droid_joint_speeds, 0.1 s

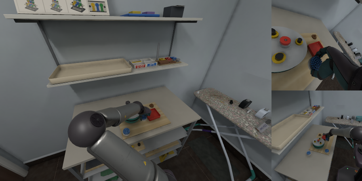R joints -48 48 -71 114 42 24 18, 509 -124 105, 0 0 -100, 54 -84 0, 48, tips 14 16 124, 24 79 125, 6 79 125, -10 42 56, -22 41 51. Torso joints 697. Base. Camera 24 124 741, 77 -29 -57, -35 -94 0

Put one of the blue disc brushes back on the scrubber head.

[0.25, 0.30, -0.05, -0.83, -0.07, 0.60, 0.29, 0.66, 0.008, 0.013, -0.020, -0.008, -0.011, -0.010, -0.001, -0.011, -0.010, 0.000, 0.000, 0.000, 0.000, 0.000, 0.000, 0.003, 0.000, 0.000, 0.00]
